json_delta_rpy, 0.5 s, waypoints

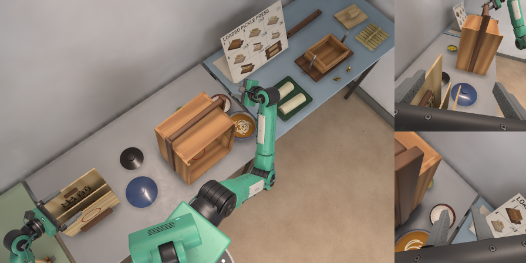R 328 -727 354, 77 -5 -64, 43 -71 56, 36. L 506 91 404, -3 -93 -36, -100 4 -2, 110. Base. Camera -46 20 1765, 24 -31 -92, -78 -63 1

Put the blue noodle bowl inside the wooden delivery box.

{"right": {"position": {"x": -122.3, "y": 25.2, "z": -154.4}, "rotation": {"roll": -15.5, "pitch": 16.6, "yaw": 3.3}}, "left": {"position": {"x": 0.0, "y": 0.2, "z": 0.1}, "rotation": {"roll": 0.0, "pitch": -0.1, "yaw": 0.0}}}
